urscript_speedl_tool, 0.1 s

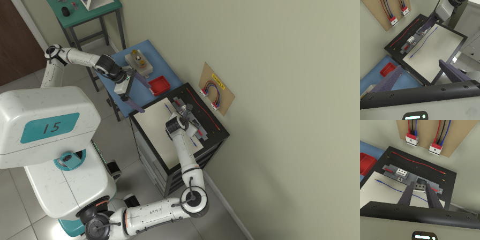R 147 1057 485, 36 82 44, 77 0 -64, 40. L -86 988 574, 57 82 -9, -16 0 -99, 128. Base. Camera 1128, 8 90 42, 100 -8 0

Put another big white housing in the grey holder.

speedl(in_tool([0.039, 0.004, 0.035, -0.39, 0.03, 0.52]), a=5) # right
rq_move(194) # right
speedl(in_tool([0.000, 0.000, 0.000, 0.00, 0.00, 0.00]), a=5) # left
rq_move(0) # left
set_base([0.000, 0.000, 0.00])
